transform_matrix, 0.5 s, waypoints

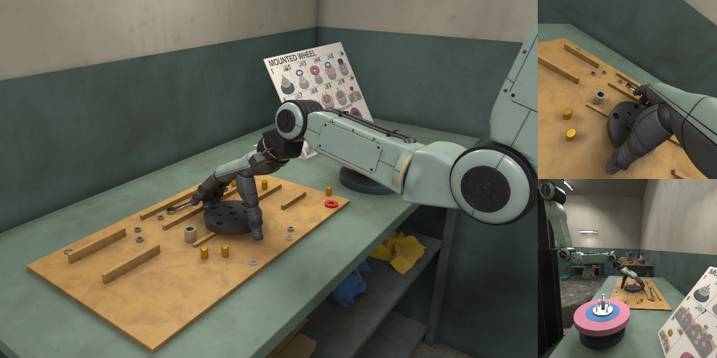R 610 145 29, -1 11 -99, 96 27 2, 115, tips 20 -8 149, 32 158 130, 5 148 145, -18 145 139. Base. Camera -116 556 493, 75 -52 -41, -57 -83 0
matrix: -0.275 0.961 -0.013 0.610 0.955 0.275 0.110 0.145 0.109 0.017 -0.994 0.029; gripper: 0.115; thumb: 0.020 -0.008 0.149; index: 0.032 0.158 0.130; middle: 0.005 0.148 0.145; ring: -0.018 0.145 0.139
base: 0.000 0.000 0.000

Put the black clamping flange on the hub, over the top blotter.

matrix: -0.275 0.961 -0.014 0.610 0.955 0.275 0.110 0.145 0.109 0.017 -0.994 0.029; gripper: 0.109; thumb: 0.022 0.040 0.152; middle: 0.005 0.116 0.153; ring: -0.025 0.111 0.148
